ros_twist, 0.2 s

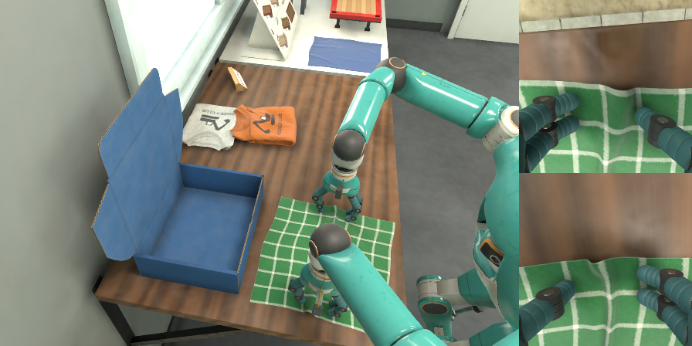R 496 -71 17, -2 0 -100, -99 13 2, 55, tips 0 -36 146, 12 36 147, -12 36 147. L 524 196 17, -2 0 -100, 99 -14 -2, 50, tips 0 36 145, 12 -31 146, -12 -31 146. Base. Camera 594 598 825, 11 -69 -72, -98 -17 1

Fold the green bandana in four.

right_twist: {linear: {x: 0.000, y: 0.000, z: 0.000}, angular: {x: 0.00, y: 0.00, z: 0.00}}
right_gripper: {position: 0.053}
right_thumb: {thumb_x: 0.000, thumb_y: 0.011, thumb_z: -0.003}
right_index: {index_x: 0.000, index_y: 0.000, index_z: 0.000}
right_middle: {middle_x: 0.000, middle_y: -0.007, middle_z: 0.000}
left_twist: {linear: {x: -0.001, y: 0.002, z: -0.002}, angular: {x: 0.02, y: 0.03, z: 0.00}}
left_gripper: {position: 0.018}
left_thumb: {thumb_x: 0.000, thumb_y: -0.052, thumb_z: -0.016}
left_index: {index_x: 0.000, index_y: 0.041, index_z: -0.010}
left_middle: {middle_x: 0.000, middle_y: 0.041, middle_z: -0.010}
cmd_vel: {linear: {x: 0.000, y: 0.000}, angular: {z: 0.00}}
